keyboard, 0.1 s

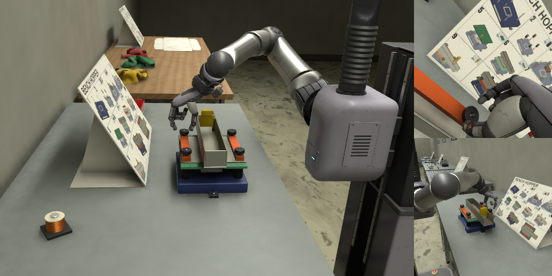R -53 401 1052, 2 100 0, -100 2 5, 19, tips 13 17 104, 13 61 105, 5 37 62, -8 34 55. Base. Camera 522, 1 38 92, 100 -4 0

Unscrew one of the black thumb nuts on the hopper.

> d1 f2 e13 x1
